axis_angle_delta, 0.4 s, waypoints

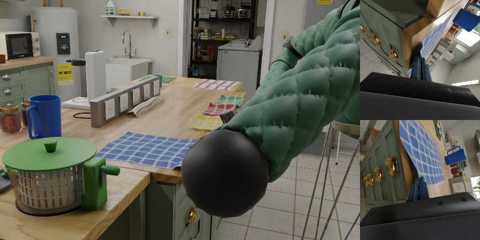R 559 -179 948, 74 52 -42, 49 0 87, 2. L 561 93 948, 74 -54 -41, 49 0 87, 2. Base. Camera 250 1111 1400, 31 -91 -28, -94 -33 2

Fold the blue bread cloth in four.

right position: 1.3 -0.2 5.0; rotation: 0.02 1.00 0.04 11.9; gripper: 0.0
left position: 1.5 -0.3 5.1; rotation: 0.00 1.00 0.00 11.9; gripper: 0.0
base: 0.0 0.0 0.0
